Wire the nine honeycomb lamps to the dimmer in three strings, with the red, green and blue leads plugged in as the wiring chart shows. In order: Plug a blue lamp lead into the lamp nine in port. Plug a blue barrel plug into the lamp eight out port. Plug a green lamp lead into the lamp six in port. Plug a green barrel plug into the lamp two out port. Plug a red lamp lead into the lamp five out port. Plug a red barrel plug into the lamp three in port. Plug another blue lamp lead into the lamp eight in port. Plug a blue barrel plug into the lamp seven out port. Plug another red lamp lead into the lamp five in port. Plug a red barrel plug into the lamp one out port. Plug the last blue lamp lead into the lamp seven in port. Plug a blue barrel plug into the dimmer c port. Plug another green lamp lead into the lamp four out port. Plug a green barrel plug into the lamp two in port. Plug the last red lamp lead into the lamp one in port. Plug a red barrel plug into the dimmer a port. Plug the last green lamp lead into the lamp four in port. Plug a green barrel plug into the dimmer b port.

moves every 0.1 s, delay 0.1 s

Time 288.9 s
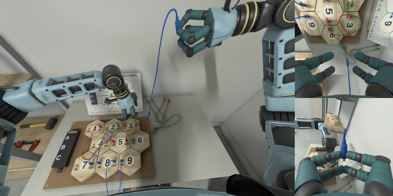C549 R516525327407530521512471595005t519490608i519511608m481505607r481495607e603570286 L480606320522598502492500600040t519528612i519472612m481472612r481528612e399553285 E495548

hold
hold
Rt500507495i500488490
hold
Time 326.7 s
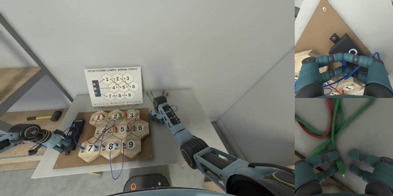C549 R517671344499600499580500441020t518482607i519519608m481520609r481480609e547612274 L379654297512599512424502564000t519505608i519494609m481492611r481509610e371557227 E495548

Rt500494504i500504501
R500502499
Rt500493505i500503502
R500501499i500502502
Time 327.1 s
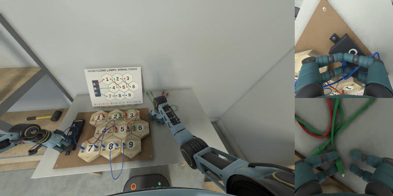C549 R517671344499600499580500441024t518481607i519522608m481520609r481479609e547612274 L379654297512599512424502564000t519505608i519494609m481492611r481509610e371557227 E495548

R500497499i500501502
R501490499t501493505r500501500
R501480499i500499500
R501468499i500498499m500499500e502498505
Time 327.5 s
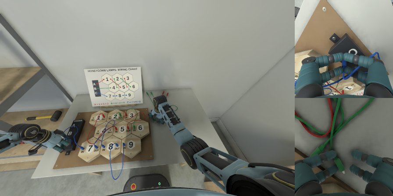C549 R517669344499600499580500441030t519476612i519523610m481521609r481479609e547612274 L379654297512599511424502564000t519505608i519494609m481492611r481509610e371557227 E495548

R501463499t500503498i500498499
R501466499t500505497i500498499
R501475499
hold
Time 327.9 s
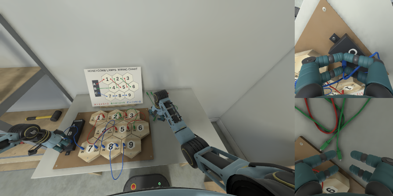C549 R516657344499600498581500441026t519479610i519520609m481520609r481480609e548612274 L379654297512599512424502564000t519505608i519494609m481492611r481509610e371557227 E495548

R501494499
hold
hold
hold
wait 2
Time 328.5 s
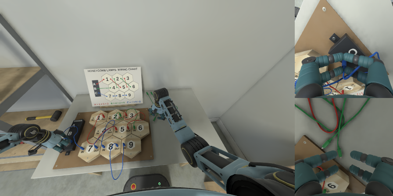C549 R516656344499600498581500441025t519479610i519520609m481520609r481480609e548611275 L379654297512599512424502564000t519505608i519494609m481492611r481509610e371557227 E495548

L502498499t500502505i500500504m500502502r500498502
Lt500520517i500482517m500484515r500516515
Lt500534520i500465521m500469519r500530519
L501499498t500530514i500469515r500529515
L500498499t500520506i500477507m500477507r500523508
